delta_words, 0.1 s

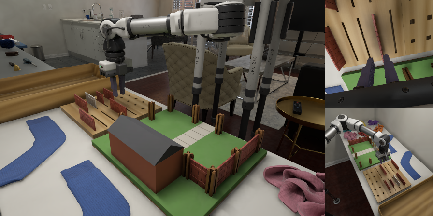R -164 284 727, 0 100 0, 73 0 68, 20. Base. Camera 406, 0 43 90, 100 0 0

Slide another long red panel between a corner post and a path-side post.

R left 20 down 12 away 28 tipaway 0
